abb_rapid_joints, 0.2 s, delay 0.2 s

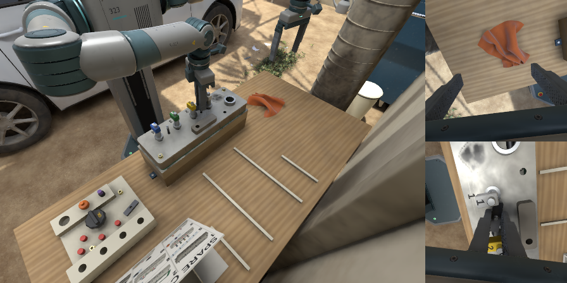R joints 101 16 -98 113 97 -81 24, 487 14 971, 0 0 -100, 95 -30 0, 17. L joints 101 68 -89 105 97 -99 27, 544 448 1039, 0 0 -100, -18 -98 0, 128. Torso joints 693. Base. Camera 918 -356 1482, -43 43 -79, 70 72 1
T_ROB_R: MoveAbsJ [100.7,15.5,-98.5,113.1,97.0,-81.0,23.9], vmax, fine, tool0;
T_ROB_R: g_MoveTo 17.4;
T_ROB_L: MoveAbsJ [100.8,68.0,-89.4,105.4,96.5,-99.0,27.5], vmax, fine, tool0;
T_ROB_L: g_MoveTo 127.6;
Set_torso [692.5];
Set_base [0.0,0.0,0.0];

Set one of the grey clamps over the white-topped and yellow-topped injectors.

T_ROB_R: MoveAbsJ [99.6,15.4,-98.5,113.1,95.9,-81.1,6.9], vmax, fine, tool0;
T_ROB_R: g_MoveTo 0.4;
Set_base [-0.1,0.1,0.0];
